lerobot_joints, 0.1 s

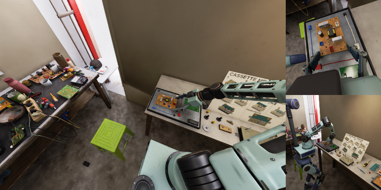R joints 54 49 49 121 -3 31 -100, 433 69 843, 1 57 -82, 100 -2 0, 104. Torso joints 334. Base. Camera -11 162 1461, 56 22 -80, 37 -93 0
{"j1.pos": 53.6, "j2.pos": 49.2, "j3.pos": 49.5, "j4.pos": 120.6, "j5.pos": -2.8, "j6.pos": 31.0, "j7.pos": -99.6, "grip.pos": 76, "t1.pos": 333.8, "forward.pos": 0.0, "left.pos": 0.0, "turn_left.pos": 0.0}

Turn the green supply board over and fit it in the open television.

{"j1.pos": 53.2, "j2.pos": 49.9, "j3.pos": 49.0, "j4.pos": 120.3, "j5.pos": -3.1, "j6.pos": 30.7, "j7.pos": -99.7, "grip.pos": 69, "t1.pos": 333.9, "forward.pos": -0.1, "left.pos": 0.0, "turn_left.pos": 0.0}
